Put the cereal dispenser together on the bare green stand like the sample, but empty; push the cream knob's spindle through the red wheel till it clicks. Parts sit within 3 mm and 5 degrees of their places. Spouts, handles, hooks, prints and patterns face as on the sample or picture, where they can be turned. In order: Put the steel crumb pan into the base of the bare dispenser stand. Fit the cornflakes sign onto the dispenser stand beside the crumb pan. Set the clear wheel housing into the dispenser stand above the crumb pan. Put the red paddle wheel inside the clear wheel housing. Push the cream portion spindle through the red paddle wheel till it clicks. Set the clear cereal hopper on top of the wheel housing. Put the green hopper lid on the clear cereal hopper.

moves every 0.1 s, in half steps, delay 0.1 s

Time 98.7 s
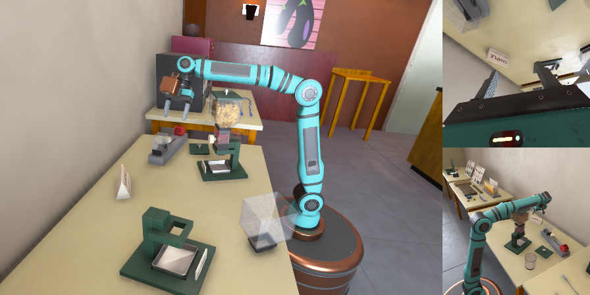C524 R453583504487585448597501476077

R438574605483498504500
R439580595483498504500
R440582587483498504500
R446576570485498503500
R455568555487498502500
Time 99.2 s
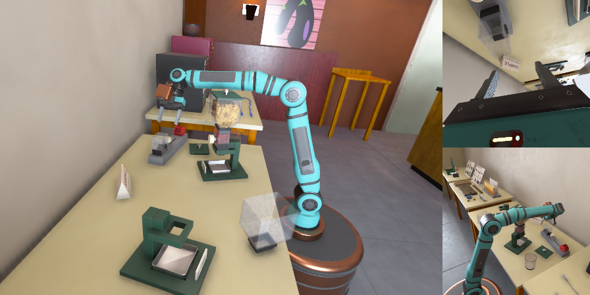C524 R441598523486578439598500478077

R469552533
R480538516494500502500
R491522504
hold
R499502498
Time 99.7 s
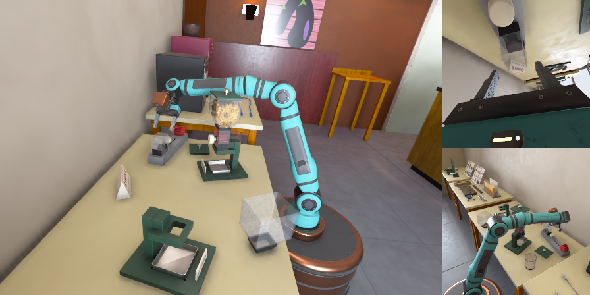C524 R435607529486574435598500478077

hold
hold
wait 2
R504496495
hold
R504498495
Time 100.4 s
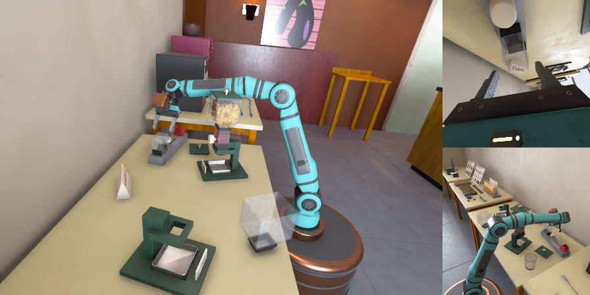C524 R435607529485574435598500478077

R502498496
hold
hold
R502504492
R503512486
R500524476
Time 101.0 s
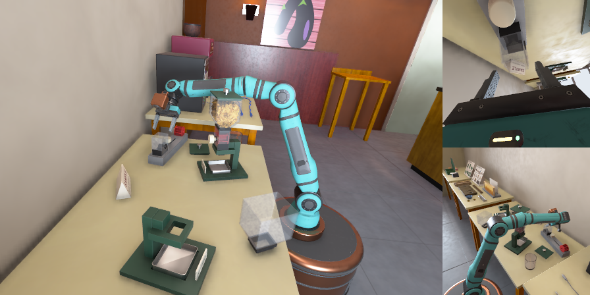C524 R435608528485574435598500478077

R497532468
R494538463
R494538463
R497532468500498500500
R498522475
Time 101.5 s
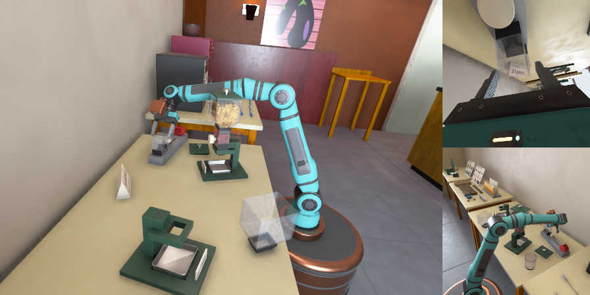C524 R434615522486574435598500479077

R500514486
R502506492
hold
R503498498500500500460
R502498499500500500460
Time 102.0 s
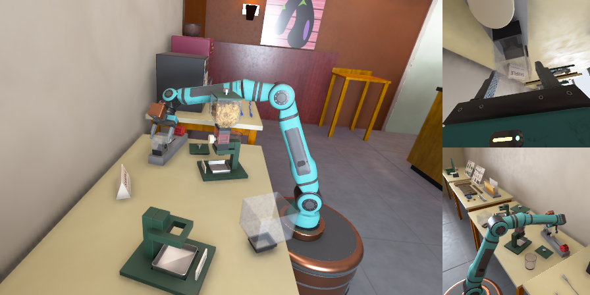C524 R434617520486574434598500479066

R502498499500500500460
R502498499500500500490
R502498499500500500490
R502498499500500500490
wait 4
R502488499
R502476499
R502458499
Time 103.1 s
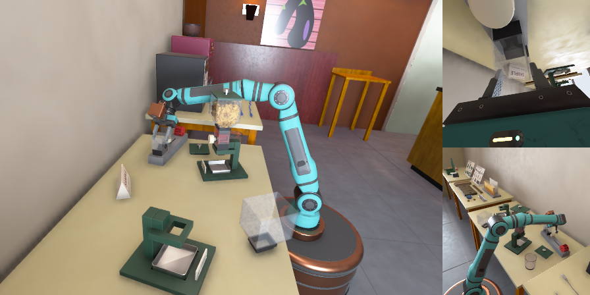C524 R433617520486574434598500479055

R503440498
R505422497
R512408492
R530394480500502500500
R548386465
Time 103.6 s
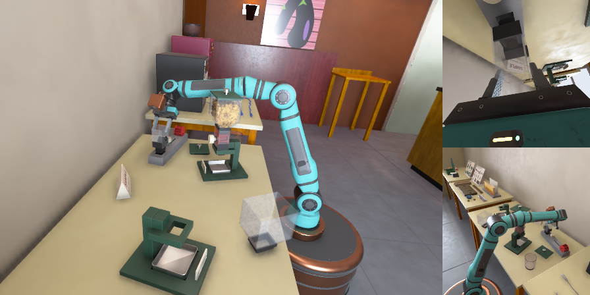C524 R435603520486574434598500479055

R564386442
R571392423500502500500
R573404404500502500500
R569414392500504500500
R564424381
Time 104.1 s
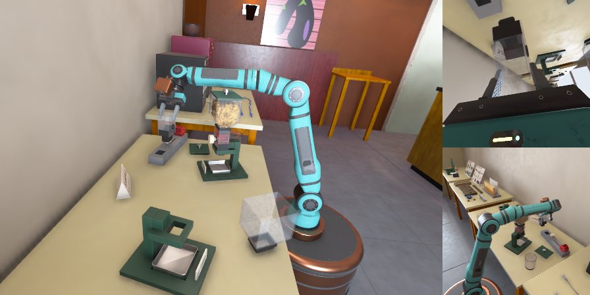C524 R447583505485574435597500477055

R560432372
R557440367502502499500
R553448362
R554456359
R550466357501502502500
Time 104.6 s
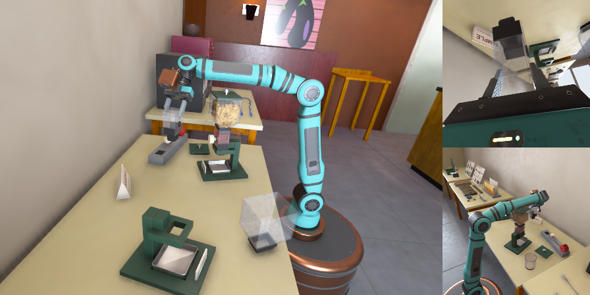C524 R457572480485575436597499476055

R551474354
R548484354
R548494354
R546502355499500498500
R545510353
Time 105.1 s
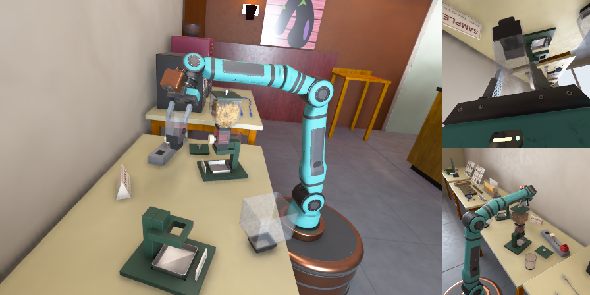C524 R466570451484576437597500475055

R543516354
R543520354
R543520354498500501500
R543520354
R545520353498502501500
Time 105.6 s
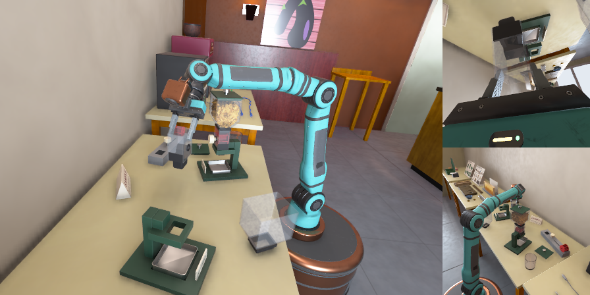C524 R474574423484576437597499475055

R546518355
R549518355
R547516356
R544518356
R528518357
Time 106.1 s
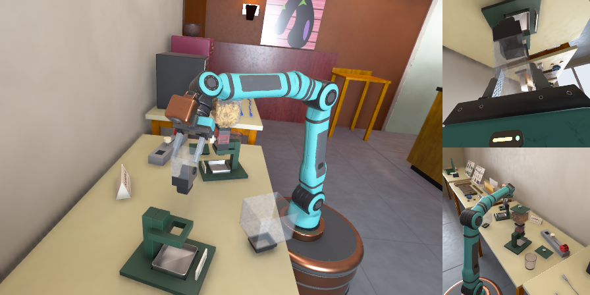C524 R482578394483576437597499474055

R513518363498502501500
R493520379497502502500
R478518401
R475518432
R481514457
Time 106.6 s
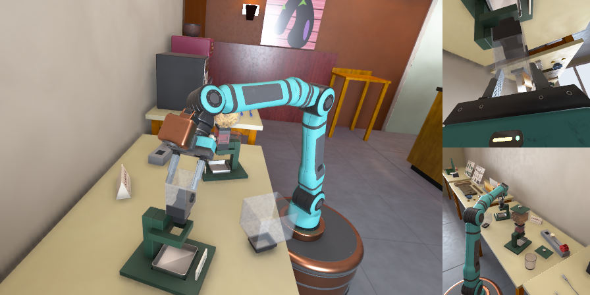C524 R481582371482575436596500473055

R488510479
hold
hold
hold
hold
hold
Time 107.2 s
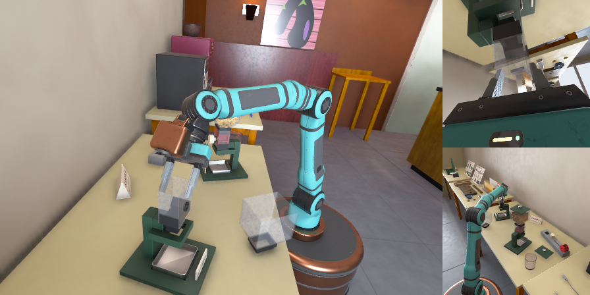C524 R480584368482575436596500473055

hold
R502496506
hold
R503496508
hold
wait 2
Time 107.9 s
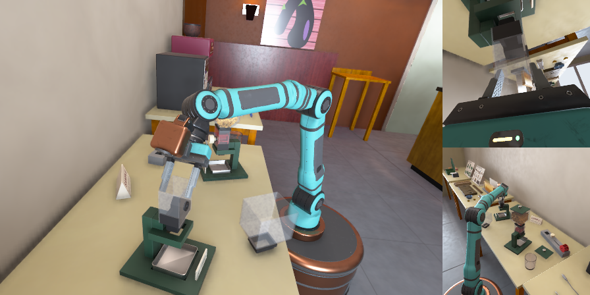C524 R480584369482575436596500473055

R503500505498502501500
R505506507
R506512505
R505518504
R502526503
R502530503
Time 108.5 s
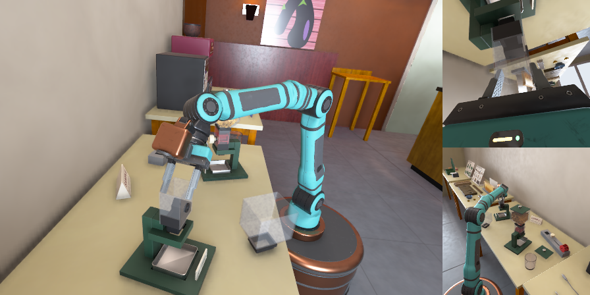C524 R480587370481574436596500472055

R502534503
R502534503
R501530502
R501520502
R501512502
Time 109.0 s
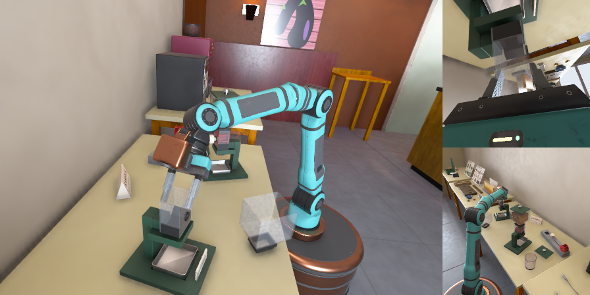C524 R480594370481574436596500472055

hold
hold
hold
R502500503500500500514
hold
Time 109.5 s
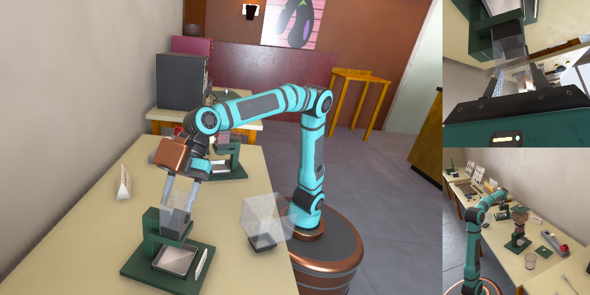C524 R480595370481574436596500472061

hold
hold
R502494503
R503488508
R505478514
R509462528
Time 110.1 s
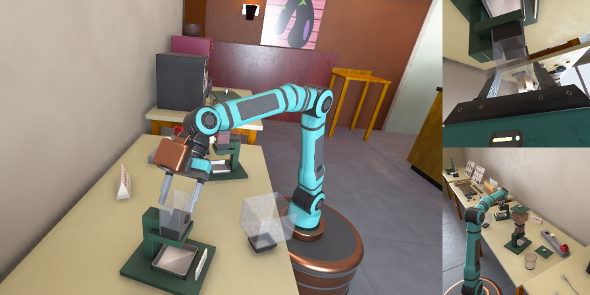C524 R480594370481574436596500472069

R513448544
R513438566502502499500
R508436586504504495500
R495450610507510488500
R483466631509516484500
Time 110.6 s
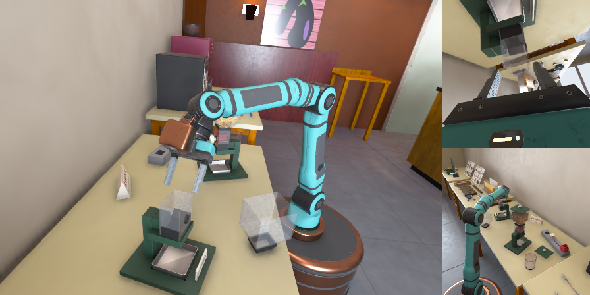C524 R482584383482575437595498470069

R473482645511520480500
R469488650513524479482
R468490652514524478500
R468490652514526478500
R468490652515526480500
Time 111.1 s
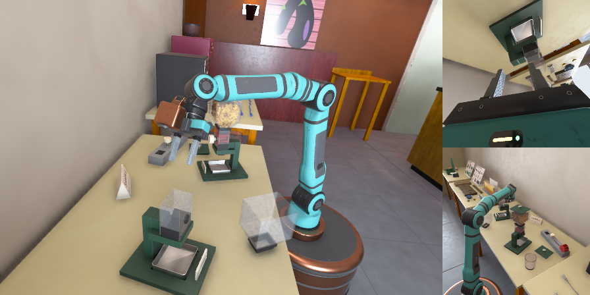C524 R476582410484582445589488456051

R469488654515526480500
R469488654516526482500
R469488654516526482500
R468490655516528482500
R468490655515528483500
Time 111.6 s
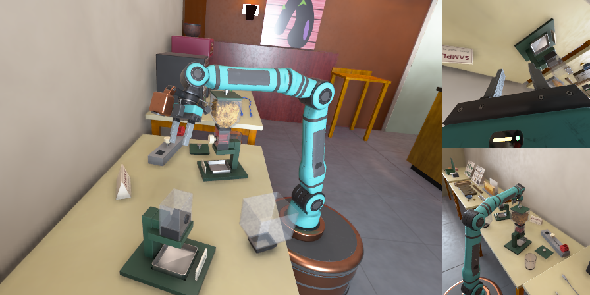C524 R470580439487589456578482440051

R467492653515530483500
R467494653516530484500
R467498653516530484500
R467498653517530486500
R467500653515530487500
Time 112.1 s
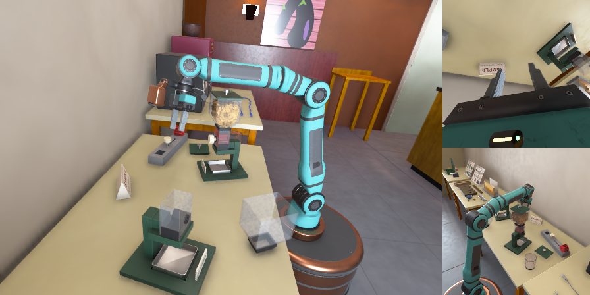C524 R463580469489594467563481424051

R468504652515530487500
R469508654517530489500
R469512654515530490500
R471518653514532493500
R473522652514532493500
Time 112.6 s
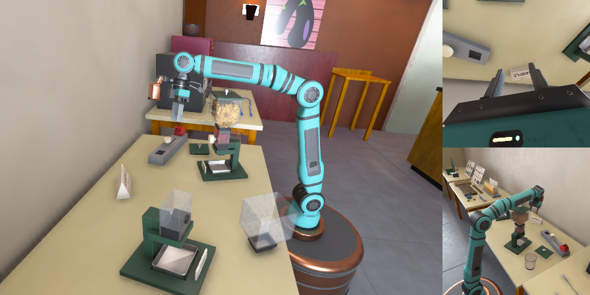C524 R457581498491597478545484412051

R477528651514532495500
R479532650512532497500
R481538649511532498500
R482540648510532500500
R484544647510532500500
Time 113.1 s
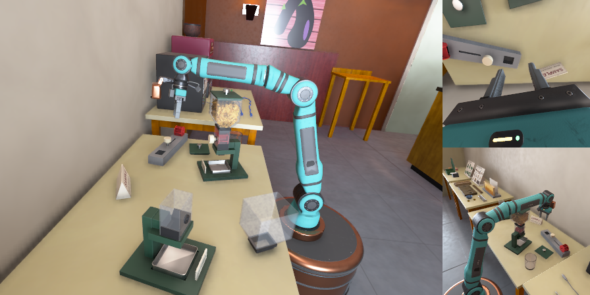C524 R453588527490599487524489404051

R487544647511532502500
R487544647509532503500
R487546647509532503500
R487544647508532504500
R485544645508532504500
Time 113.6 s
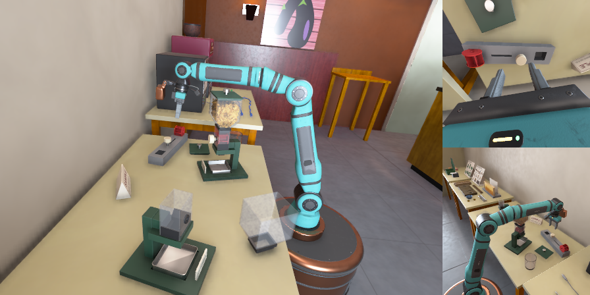C524 R450597555487599494503495400051

R486540643509532506500
R487538637509530506500
R489534622508526504500
R492528602508522504500
R494524572505516504500
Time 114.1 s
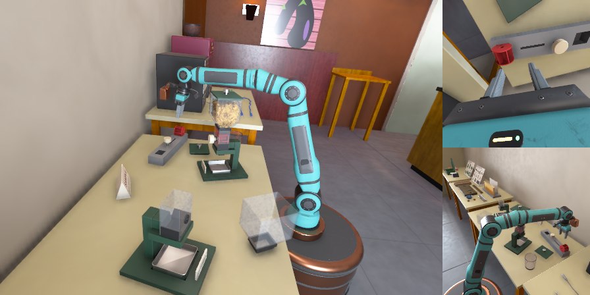C524 R447604581484599502484499401051

R497520546504510502500
R500512524
hold
hold
R502498499
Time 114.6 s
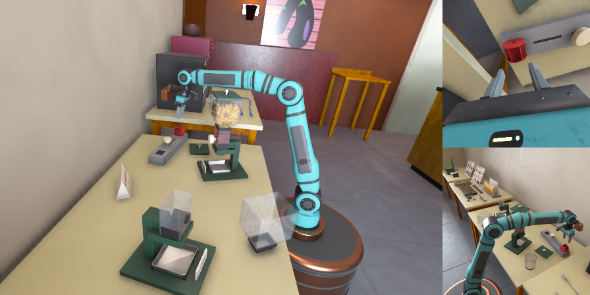C524 R447607587483599504480500402051

hold
hold
hold
hold
R503496493
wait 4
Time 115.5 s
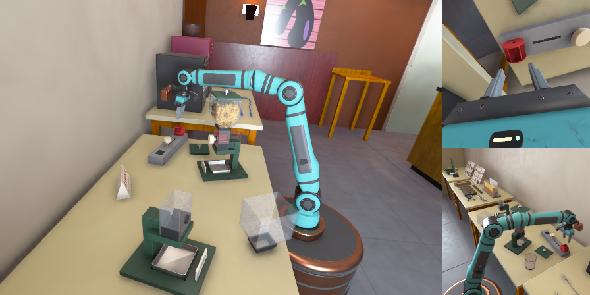C524 R447607586483598504480500402051

R503506498
R503516498498502501500
R506530498
R506542498
R506552498
R503556498
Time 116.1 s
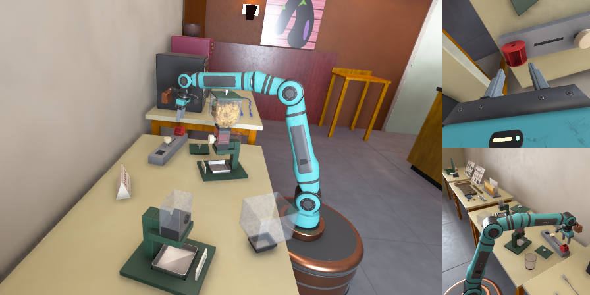C524 R447614586483598503479500402051

R502556499
R502550499
R502540499
R503530498
hold
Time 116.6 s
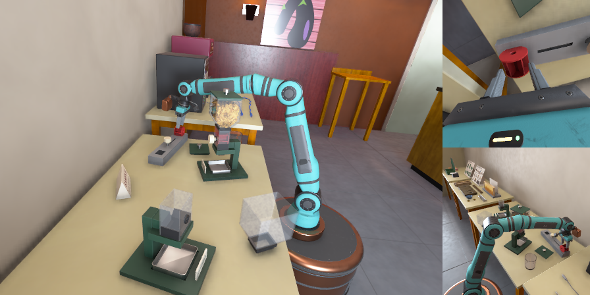C524 R447623586483598503479500402051

hold
R501500497
R501498497500500500460
R502498499500500500460
R502496499500500500460
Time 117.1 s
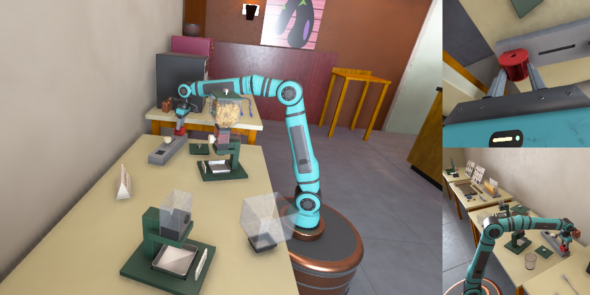C524 R447625586483598503479500402032

R502496499500500500490
R502496499500500500490
R502496499500500500490
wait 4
R503488498
R503478498
R502460496
R504444488
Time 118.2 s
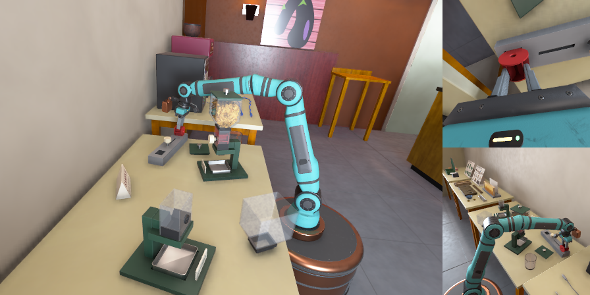C524 R447623586483599503479499402032

R507432464
R509428436
R514430403
R516434382501502502500
R519436368
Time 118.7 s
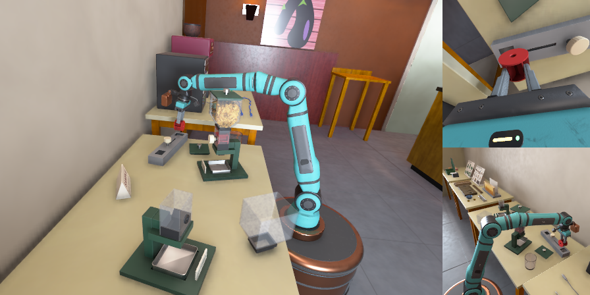C524 R449611576483598503479500402032

R521434364
R521432364
R521430364
R520430366
R521432364499502498500
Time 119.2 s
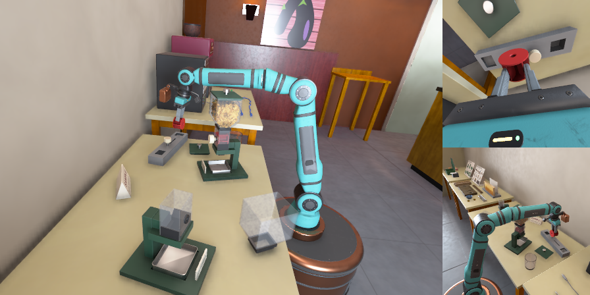C524 R452599551482598504478500402032

R520434363
R519438361
R518444359
R520450358498502501500
R521454357
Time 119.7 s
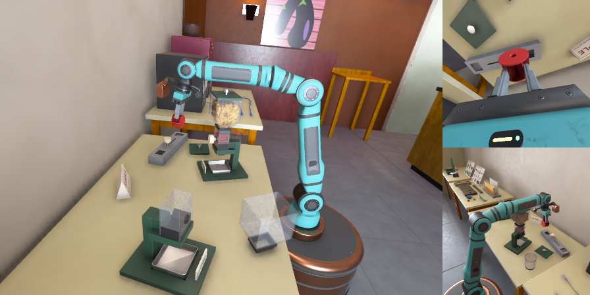C524 R455587524483598504477500403032

R520460356
R522464354498502501500
R521470353499502498500
R523474353
R523478353499502498500
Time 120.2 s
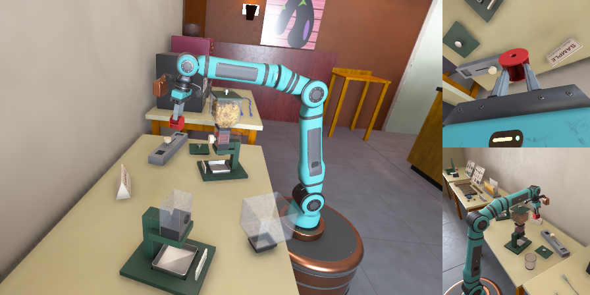C524 R458580496483598504475500403032

R523482353
R525484352
R525486352
R528486353
R529486354498502501500
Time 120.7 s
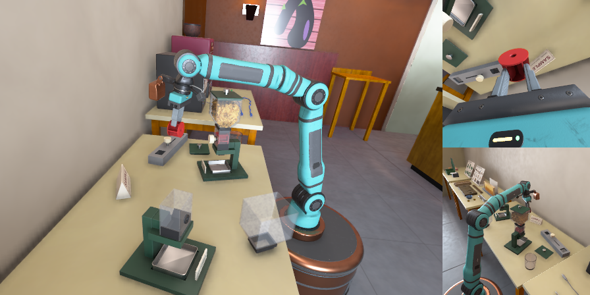C524 R463577468483599505475500403032

R529484354
R529484354
R529484354
R529484354
R530484356
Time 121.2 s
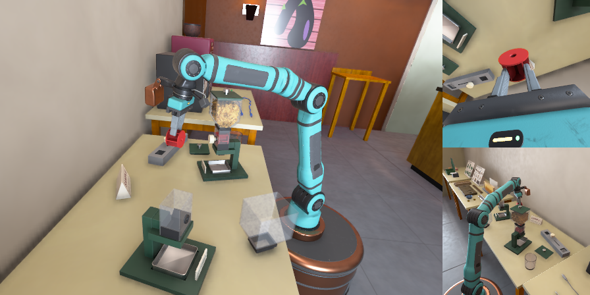C524 R468575439483598505474500404032

R530484356
R530486356
R530486356
R529488354500502500500
R529488354
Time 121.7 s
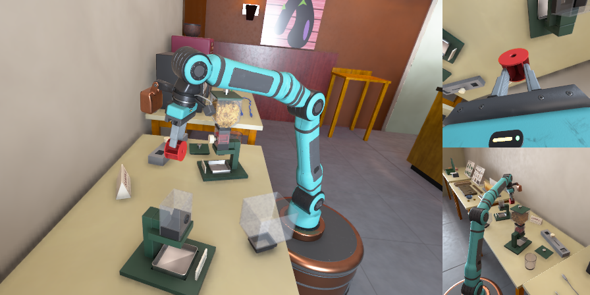C524 R473573411483598504474500404032

R529492354
R530496359
R530500366
R526504383
R523508402
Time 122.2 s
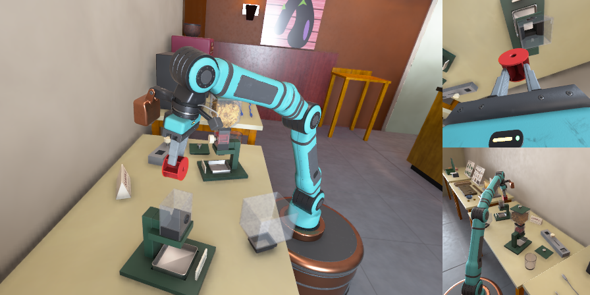C524 R478572383483598505473500404032

R516512431
R511512456
R507508478
hold
hold
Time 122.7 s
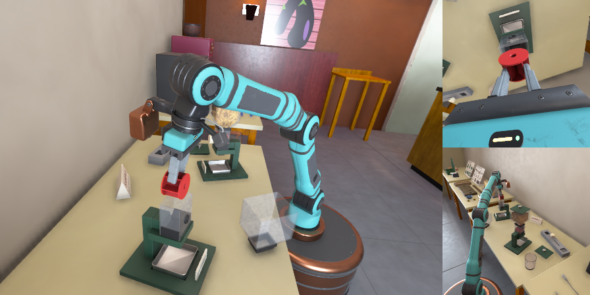C524 R480574371483598505473500404032

R503498501500502500500
hold
hold
R502496503500500500500
hold
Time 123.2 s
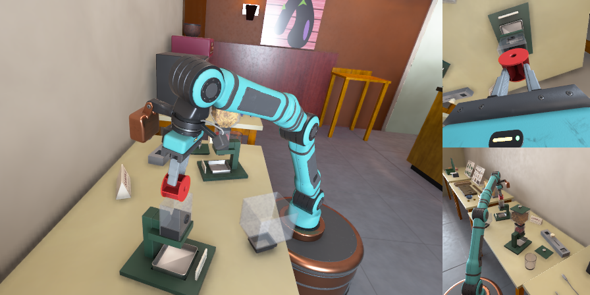C524 R480575371483598505472500404032

hold
R503498505498500501500
R505502507496500501500
R506508508
R505516507
R503522505
R502528503
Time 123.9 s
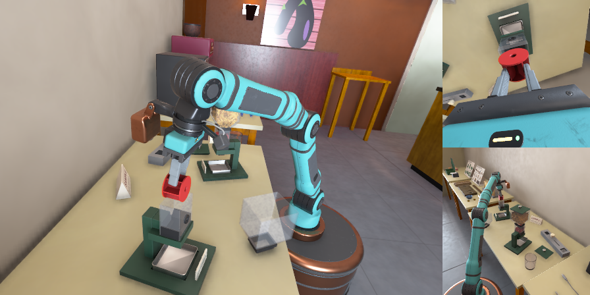C524 R480577372483598503472498404032

R502532503
R502540503
R502552503
R501564502
R503568501
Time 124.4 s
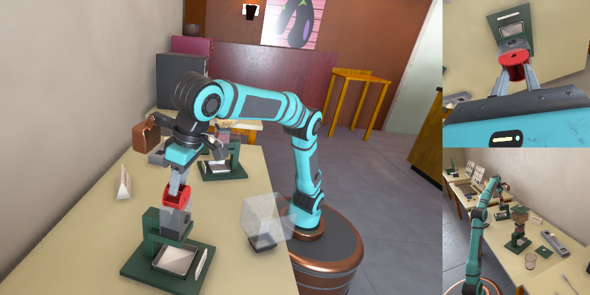C524 R480585372483598503472498404032

R503564501
R504552502
R502538503
R502526503
R501516502
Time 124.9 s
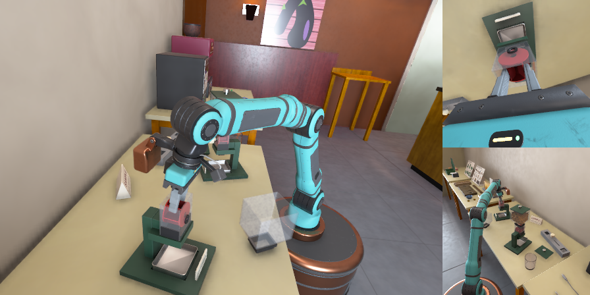C524 R481596372483598503472498404032

hold
hold
R502498503
hold
hold
hold
